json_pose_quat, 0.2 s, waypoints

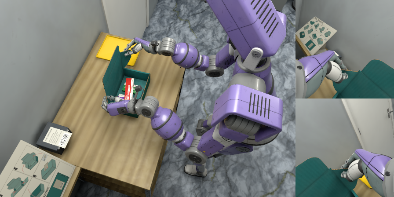R 567 -126 1046, 69 56 -47, 63 -78 0, 0, tips 15 41 124, 25 51 126, 5 54 125, -10 43 56. L 563 142 1047, 71 -53 -46, -60 -80 -1, 0, tips 13 -43 123, 19 -53 125, 6 -56 126, -10 -43 56. Base. Camera 225 572 1994, 15 -45 -88, -96 -29 -2
{"right": {"position": [0.567, -0.126, 1.046], "rotation": [0.172, -0.808, -0.286, -0.486], "gripper": 0.000, "thumb": [0.015, 0.041, 0.124], "index": [0.025, 0.051, 0.126], "middle": [0.005, 0.054, 0.125], "ring": [-0.010, 0.043, 0.056]}, "left": {"position": [0.563, 0.142, 1.047], "rotation": [0.159, 0.810, -0.275, 0.493], "gripper": 0.000, "thumb": [0.013, -0.043, 0.123], "index": [0.019, -0.053, 0.125], "middle": [0.006, -0.056, 0.126], "ring": [-0.010, -0.043, 0.056]}, "base": [0.000, 0.000, 0.000]}

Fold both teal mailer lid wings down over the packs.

{"right": {"position": [0.562, -0.113, 1.043], "rotation": [0.129, -0.830, -0.215, -0.499], "thumb": [0.020, 0.076, 0.104], "index": [0.018, 0.031, 0.116], "middle": [0.005, 0.037, 0.115]}, "left": {"position": [0.558, 0.129, 1.043], "rotation": [0.118, 0.832, -0.201, 0.503], "thumb": [0.019, -0.074, 0.106], "index": [0.019, -0.035, 0.116], "middle": [0.005, -0.035, 0.113]}}
